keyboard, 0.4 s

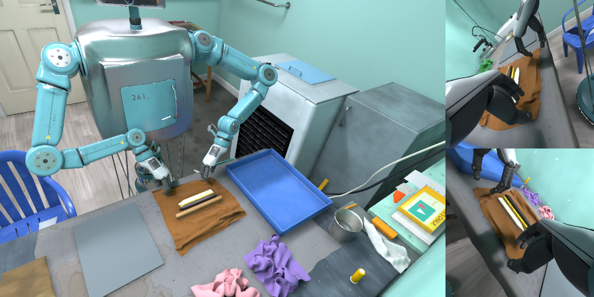R -172 784 679, 5 100 -4, 77 -6 -63, 36, tips 15 21 125, 21 72 126, 4 73 125. L 12 766 753, -1 100 0, 47 0 88, 36, tips 15 -21 125, 22 -72 125, 4 -72 125. Base. Camera 814, 6 64 77, 100 -9 0

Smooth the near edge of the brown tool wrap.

R> f8 x1 L> x1
